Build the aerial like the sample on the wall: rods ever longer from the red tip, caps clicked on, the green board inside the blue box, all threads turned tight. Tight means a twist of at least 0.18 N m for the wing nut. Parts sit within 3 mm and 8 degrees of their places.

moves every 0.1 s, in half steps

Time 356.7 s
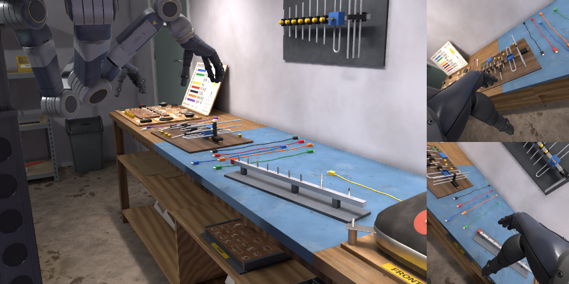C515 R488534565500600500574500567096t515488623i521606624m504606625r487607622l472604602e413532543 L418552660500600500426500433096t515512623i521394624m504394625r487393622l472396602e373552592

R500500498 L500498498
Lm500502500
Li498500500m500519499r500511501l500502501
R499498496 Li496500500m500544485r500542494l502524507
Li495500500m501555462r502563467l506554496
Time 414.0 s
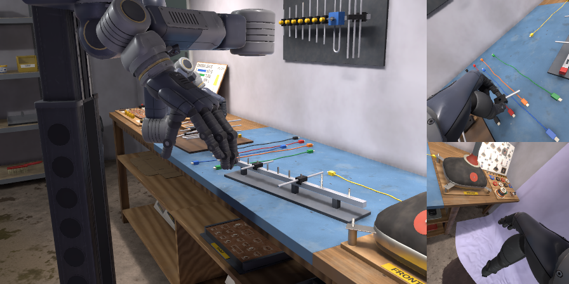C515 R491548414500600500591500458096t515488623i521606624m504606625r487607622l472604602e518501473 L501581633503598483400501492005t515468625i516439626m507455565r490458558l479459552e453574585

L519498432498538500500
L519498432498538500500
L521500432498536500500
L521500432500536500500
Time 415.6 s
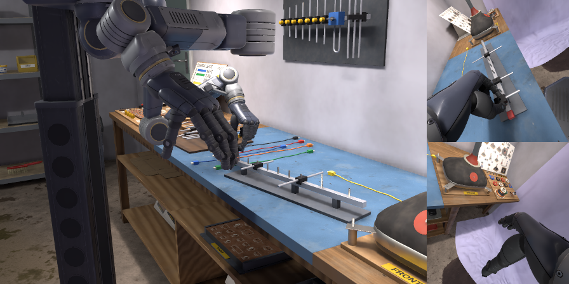C515 R491548414500600500591500458096t515488623i521606624m504606625r487607622l472604602e518501473 L517589580485598488440500580004t515467624i516439626m507456566r490458559l478459554e450574585

Lt501492498i501508498m500499498l500499498
Lt500494498i501507498m500499499r500500499l501500499
Lm500500501l501500500
Lr500501501
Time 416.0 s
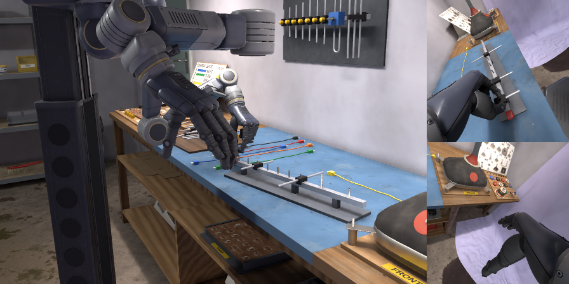C515 R491548414500600500591500458096t515488623i521606624m504606625r487607622l472604602e518501473 L517590580485598488440501580005t515468624i515439626m507456566r490458558l479459553e449574584

Ll500500501
L500498502
L501498504
hold
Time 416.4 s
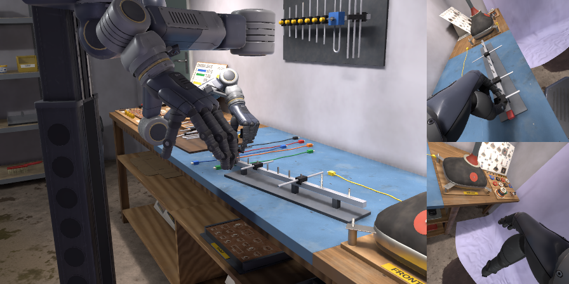C515 R491548414500600500591500458096t515488623i521606624m504606625r487607622l472604602e518501473 L517590581485598488440501580005t515468624i515439626m507456566r490459559l478459553e449574585

L498500502
hold
hold
L496506501496500499500
L494512501493500495500
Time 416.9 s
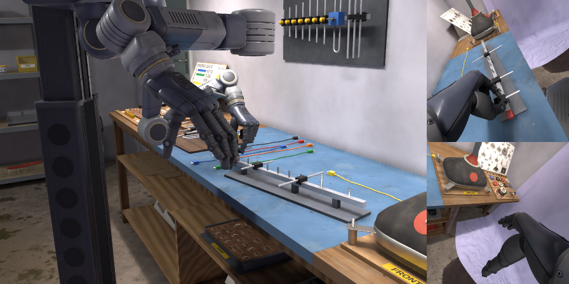C515 R491548414500600500591500458096t515488623i521606624m504606625r487607622l472604602e518501473 L517591581486598486440503580005t515468624i515439626m507456566r490459559l478459554e449574584

L494512501493500495500
L496510501
L498510500
L498510500
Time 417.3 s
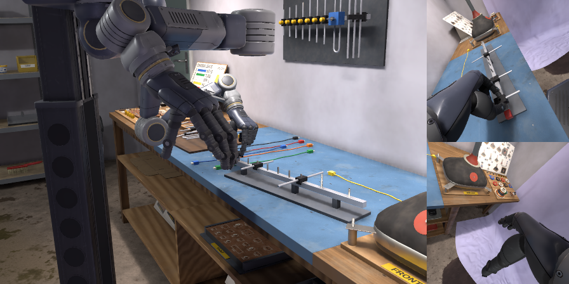C515 R491548414500600500591500458096t515488623i521606624m504606625r487607622l472604602e518501473 L517593581488598484440506580005t515468624i515439626m507456566r490459559l478459554e447573582

L498512502
L498516502
L498520500
L498520500
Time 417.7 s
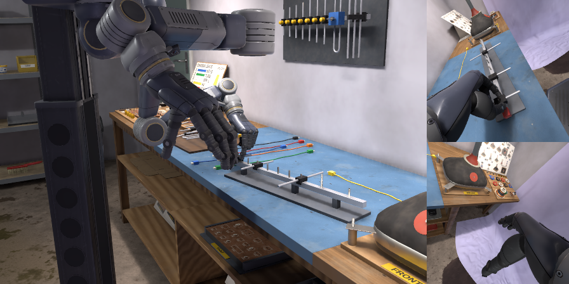C515 R491548414500600500591500458096t515488623i521606624m504606625r487607622l472604602e518501473 L517597581488598484440505580005t515468624i515439626m507456566r490459559l478459554e446573580

hold
hold
L498502500t501494499i501508498
hold
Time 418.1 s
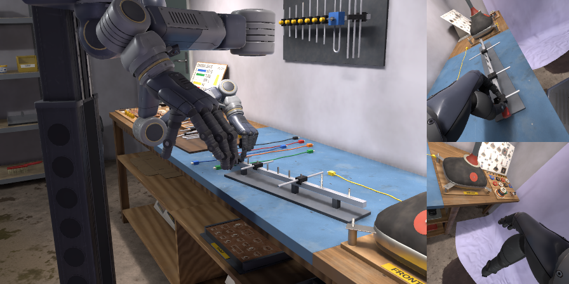C515 R491548414500600500591500458096t515488623i521606624m504606625r487607622l472604602e518501473 L517598581488598484440505580005t515467624i515438626m507456566r490459559l478459554e446573580

Lt501495499i501507498
Lt500498499i500502499
Lt500501500i500499500
Lt500503500i500498500
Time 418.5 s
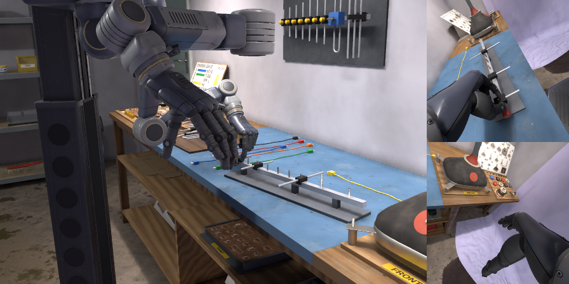C515 R491548414500600500591500458096t515488623i521606624m504606625r487607622l472604602e518501473 L517598581488598484440505580006t515467624i515437626m507456566r490459559l478459554e446573580

Lt500504500i500497500
Lt500506500i500496500
Lt500508501i500496500m500500502r500500502l500501502
Lt500510501m499499503l501502503
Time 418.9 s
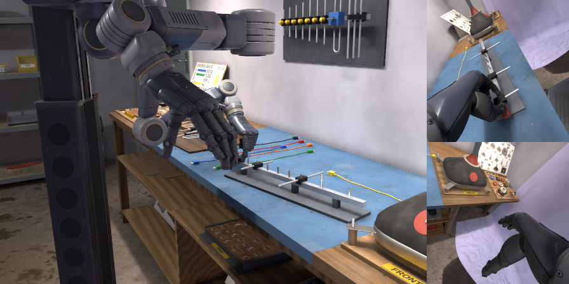C515 R491548414500600500591500458096t515488623i521606624m504606625r487607622l472604602e518501473 L517598581488598484440505580009t515469623i515433626m507456567r490459560l478460555e446573580

Lt500511502m499499504
Lt500512502m500500502r500500502l501501503
L498498502t500512502m500500502l500500502
L497482505t500513502m500500502r500500502l500500502
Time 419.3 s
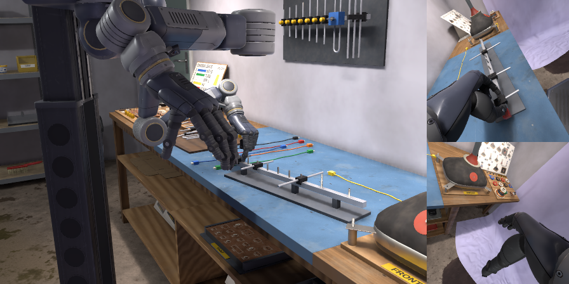C515 R491548414500600500591500458096t515488623i521606624m504606625r487607622l472604602e518501473 L517597580488598484440505580018t516476624i515432626m506455570r490459562l479461558e446573580

L497466505r500500502
L498458502t500498500m500500502l500500502
L500460500t500493499r500500502
L498474498
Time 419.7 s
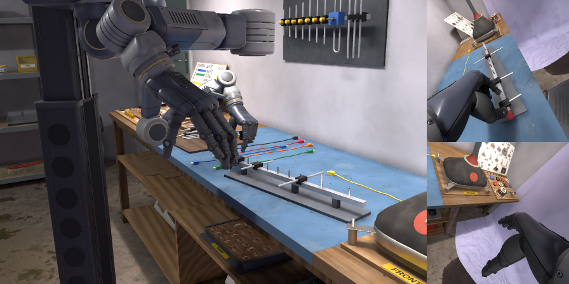C515 R491548414500600500591500458096t515488623i521606624m504606625r487607622l472604602e518501473 L517589581488598484440505580018t515477625i515432626m506455573r490459565l478461560e448574583

L498490500m500501501r500501501
Lr500501501
Lm500501501
B500501500
Lm500500501 B496507500
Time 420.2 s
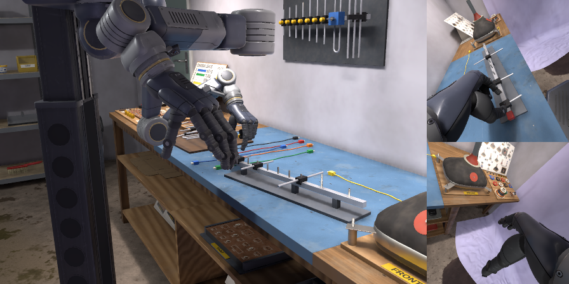C515 R491548414500600500591500458096t515488623i521606624m504606625r487607622l472604602e518501473 L517589581488598484440505580016t515475624i515432626m506456574r490460566l478461560e449574584

B490519500
B483532500
B477542500
B474549500
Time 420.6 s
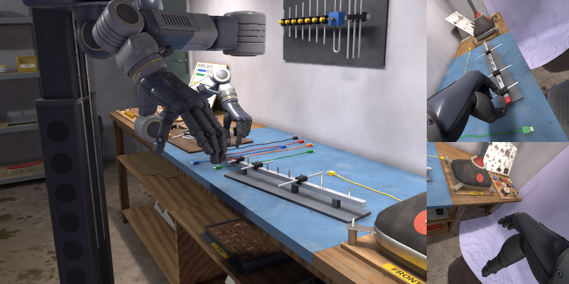C515 R485548427500600501591501458096t515488623i521606624m504606625r487607622l472604602e513501486 L511589593488598484440505580016t515475624i515432626m506456574r490460566l478461560e443574596

B473551500
B474549499
B477543499
B482533500
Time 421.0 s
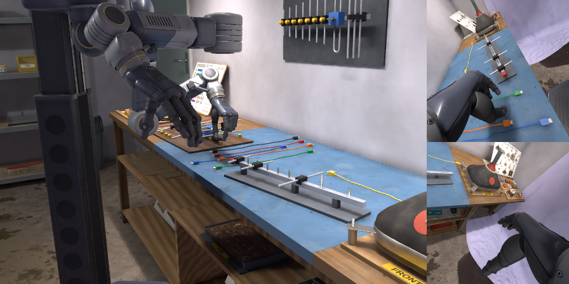C515 R475548450500600500591500458096t515488623i521606624m504606625r487607622l472604602e503501508 L502589616488598484440506580016t515475624i515432626m506456574r490460566l478461560e434574619

B489521500
hold
hold
hold
